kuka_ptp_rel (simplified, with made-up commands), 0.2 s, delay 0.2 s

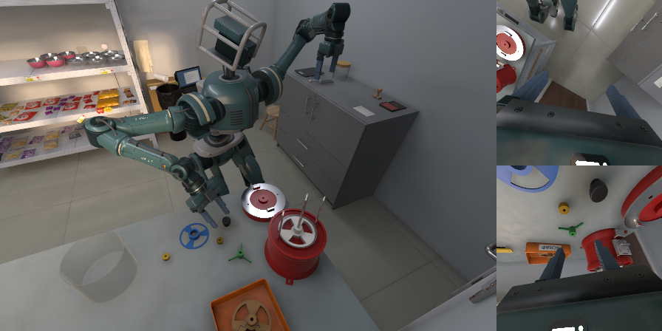R joints 65 108 -76 135 74 -40 23, 375 -379 125, 61 15 -78, -22 97 1, 57. L joints -8 134 47 98 -38 108 -140, 318 270 440, 0 0 -100, 0 100 0, 110. Torso joints 341. Base. Camera 763 -653 775, -52 54 -66, 72 70 1

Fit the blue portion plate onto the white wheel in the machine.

R: PTP_REL {A1 6.36, A2 5.02, A3 -10.07, A4 -4.09, A5 17.48, A6 -0.25, A7 -28.36}
